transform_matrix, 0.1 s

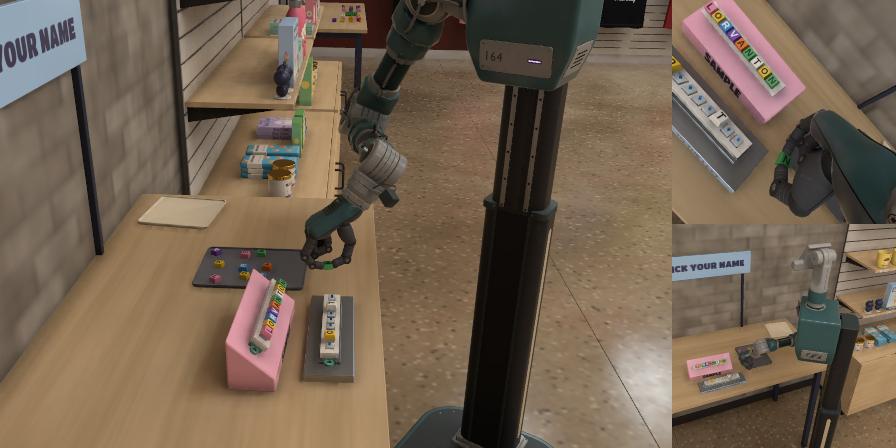R 364 -204 64, 0 0 -100, 75 -66 0, 5, tips 18 33 107, 18 61 108, 6 45 62, -10 41 57, -22 41 51. Base. Camera 1329 456 678, -76 -51 -41, -56 83 2
matrix: 0.656 0.755 0.004 0.364 0.755 -0.656 0.004 -0.204 0.006 0.000 -1.000 0.064; gripper: 0.005; thumb: 0.018 0.033 0.107; index: 0.018 0.061 0.108; middle: 0.006 0.045 0.062; ring: -0.010 0.041 0.057; little: -0.022 0.041 0.051
base: 0.000 0.000 0.000

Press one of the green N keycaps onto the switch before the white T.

matrix: 0.797 0.605 -0.003 0.409 0.605 -0.797 -0.001 -0.156 -0.003 -0.001 -1.000 0.061; gripper: 0.000; thumb: 0.021 0.054 0.092; index: 0.023 0.039 0.094; ring: -0.010 0.043 0.056; little: -0.021 0.041 0.052
base: 0.000 0.000 0.001
